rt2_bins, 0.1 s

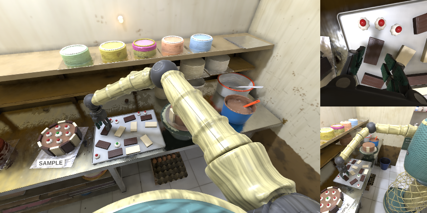R 827 143 886, 2 -2 -100, -49 -87 1, 55. Base. Camera 129 -27 1641, 69 -24 -69, -32 -95 0

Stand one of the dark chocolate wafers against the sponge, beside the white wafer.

0 128 129 128 129 129 129 129 128 128 128
